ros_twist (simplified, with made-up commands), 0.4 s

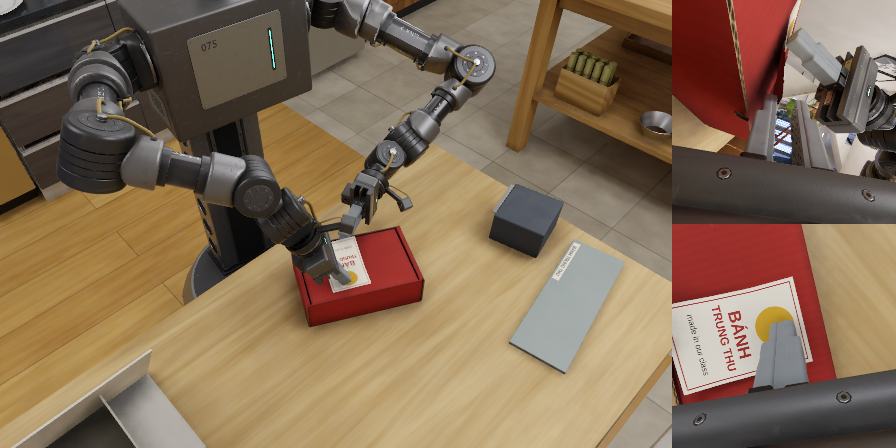R 600 -63 86, 23 42 -88, 93 -37 6, 0. L 517 -2 94, 49 -86 -16, 15 -9 98, 14. Base. Camera 1157 -430 938, -58 37 -73, 57 82 -3

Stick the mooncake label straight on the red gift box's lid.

right_twist: {linear: {x: -0.076, y: 0.028, z: 0.036}, angular: {x: 0.00, y: 0.00, z: 0.00}}
right_gripper: {position: 0.001}
left_twist: {linear: {x: -0.086, y: 0.091, z: 0.109}, angular: {x: 0.00, y: 0.00, z: 0.00}}
left_gripper: {position: 0.014}
cmd_vel: {linear: {x: 0.000, y: 0.000}, angular: {z: 0.000}}
